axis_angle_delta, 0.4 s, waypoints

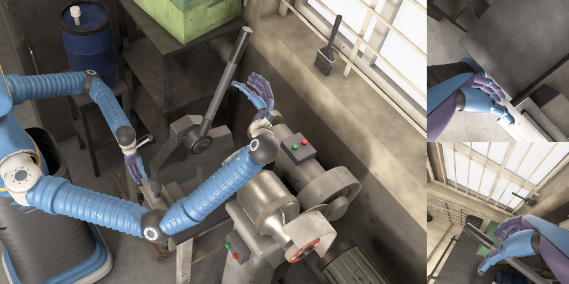R 709 -546 1725, -12 96 27, 95 20 -26, 68, tips 15 0 143, 23 83 142, 6 83 142, -10 84 137. L 474 -254 937, 3 -84 -54, 2 -54 84, 41, tips 15 -11 144, 23 -66 142, 6 -68 142, -10 -69 137. Camera 23 -1347 2801, 36 48 -80, 85 -52 6

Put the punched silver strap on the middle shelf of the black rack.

right position: 0.0 0.0 0.0; rotation: -0.09 -0.96 -0.25 0.5; gripper: 7.0; thumb: 0.1 -0.1 -0.1; index: 0.0 0.0 0.0; middle: 0.0 0.0 0.0; ring: 0.0 0.0 0.0
left position: 0.1 0.2 0.1; rotation: -0.96 -0.05 -0.28 6.5; gripper: 2.7; thumb: -0.1 -0.7 0.0; index: 0.0 1.0 0.0; middle: 0.0 0.8 0.0; ring: 0.0 0.8 0.0
